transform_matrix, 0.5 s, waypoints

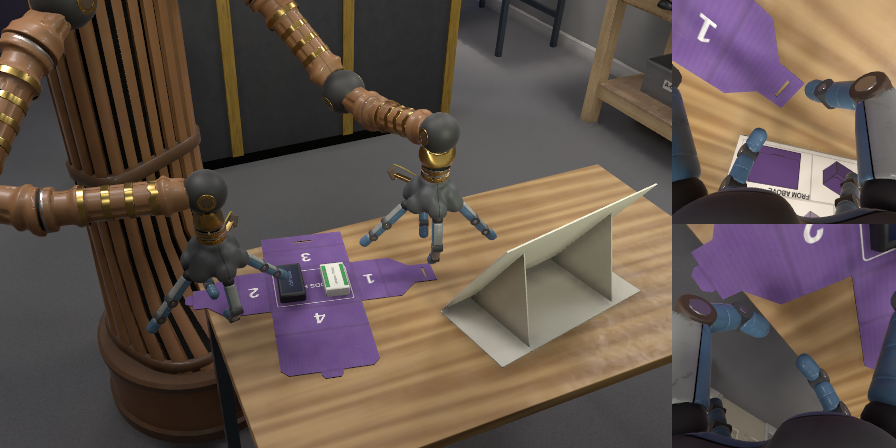R 513 -325 58, 0 0 -100, 93 -38 0, 49, tips 0 -34 165, 146 0 157, 0 34 164, -146 0 158. L 774 75 85, -1 0 -100, -64 76 0, 72, tips 0 46 179, 144 0 159, 0 -46 179, -145 0 159. Base. Camera 1301 -1022 1010, -47 66 -59, 82 58 0
right matrix: 0.376 0.927 0.005 0.513 0.927 -0.376 -0.001 -0.325 0.001 0.005 -1.000 0.058; gripper: 0.049; thumb: 0.000 -0.034 0.165; index: 0.146 0.000 0.157; middle: 0.000 0.034 0.164; ring: -0.146 0.000 0.158
left matrix: -0.764 -0.645 -0.005 0.774 -0.645 0.764 -0.001 0.075 0.005 0.003 -1.000 0.085; gripper: 0.072; thumb: 0.000 0.046 0.179; index: 0.144 0.000 0.159; middle: 0.000 -0.046 0.179; ring: -0.145 0.000 0.159
base: 0.000 0.000 0.000

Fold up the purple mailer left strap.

right middle: 0.000 0.035 0.164
left matrix: -0.698 -0.716 0.001 0.785 -0.716 0.698 0.003 0.086 -0.003 0.001 -1.000 0.066; gripper: 0.071; thumb: 0.000 0.046 0.180; index: 0.147 0.000 0.157; ring: -0.146 0.000 0.158
